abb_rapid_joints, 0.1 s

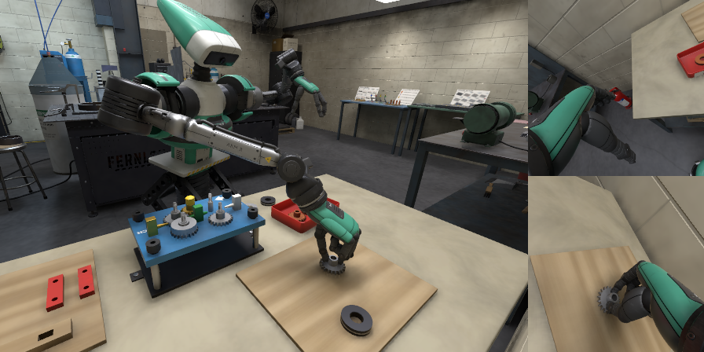R joints 112 50 -121 78 93 -36 17, 652 -292 32, 0 0 -100, 97 23 0, 6, tips 15 31 124, 17 59 126, 6 44 66, -10 40 59, -21 40 53. L joints 92 78 -47 139 85 -96 57, 379 228 252, 1 0 -100, -100 0 -1, 96, tips 15 12 123, 21 -106 124, 4 -106 125, -13 -107 122, -28 -104 102. Torso joints 229. Base. Camera 728 -752 383, -44 82 -36, 87 49 3
T_ROB_R: MoveAbsJ [112.0,50.5,-120.8,78.5,92.7,-36.4,16.5], vmax, fine, tool0;
T_ROB_R: g_MoveTo 5.9;
T_ROB_R: Set_thumb [15.0,30.6,124.2];
T_ROB_R: Set_index [16.8,59.3,125.6];
T_ROB_R: Set_middle [6.2,43.7,66.0];
T_ROB_R: Set_ring [-9.6,40.3,58.8];
T_ROB_R: Set_little [-21.2,40.0,53.0];
T_ROB_L: MoveAbsJ [92.2,78.0,-46.8,138.9,84.9,-96.5,57.4], vmax, fine, tool0;
T_ROB_L: g_MoveTo 96.0;
T_ROB_L: Set_thumb [15.0,12.0,123.1];
T_ROB_L: Set_index [21.1,-105.7,124.2];
T_ROB_L: Set_middle [4.0,-106.2,125.3];
T_ROB_L: Set_ring [-12.6,-106.9,121.5];
T_ROB_L: Set_little [-28.2,-104.4,102.2];
Set_torso [228.9];
Set_base [0.0,0.0,0.0];

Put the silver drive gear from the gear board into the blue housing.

T_ROB_R: MoveAbsJ [113.3,51.0,-120.0,79.0,93.0,-38.2,16.2], vmax, fine, tool0;
T_ROB_R: g_MoveTo 0.0;
T_ROB_R: Set_thumb [18.0,48.6,118.2];
T_ROB_R: Set_index [18.9,42.4,118.8];
T_ROB_R: Set_middle [6.2,43.7,63.0];
T_ROB_R: Set_ring [-9.6,41.1,57.4];
T_ROB_R: Set_little [-21.2,41.0,51.0];
T_ROB_L: MoveAbsJ [92.2,78.1,-46.8,139.0,85.0,-96.4,57.4], vmax, fine, tool0;
